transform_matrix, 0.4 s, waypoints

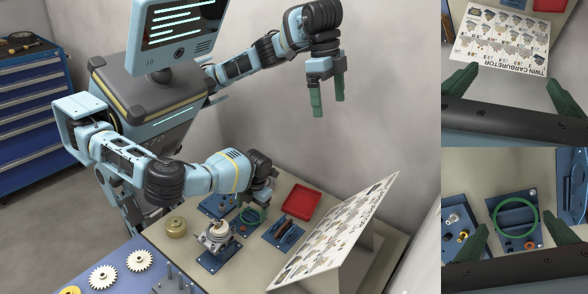R 474 61 34, 0 1 -100, 100 0 0, 88. L 622 125 473, 32 0 -95, 0 100 0, 110. Base. Camera 894 -598 833, -54 62 -57, 74 67 3
right matrix: -0.004 1.000 -0.004 0.474 1.000 0.004 0.005 0.061 0.005 -0.004 -1.000 0.034; gripper: 0.088
left matrix: -0.947 -0.002 0.321 0.622 -0.002 1.000 0.000 0.125 -0.321 -0.001 -0.947 0.473; gripper: 0.110
base: 0.000 0.000 0.000

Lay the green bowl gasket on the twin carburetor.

right matrix: -0.004 1.000 -0.004 0.474 1.000 0.004 0.005 0.061 0.005 -0.004 -1.000 0.022
